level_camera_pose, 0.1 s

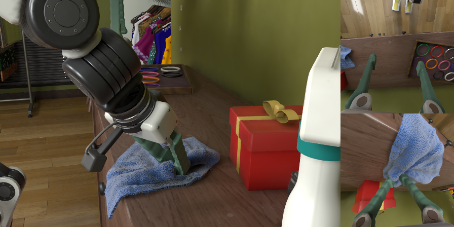R 11 290 595, 39 79 48, -79 1 62, 5. L -136 112 1016, 0 100 0, -3 0 100, 124. Camera 310, 0 31 95, 100 0 0
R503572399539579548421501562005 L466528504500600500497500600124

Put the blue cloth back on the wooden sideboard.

R506573405539579548422501562007
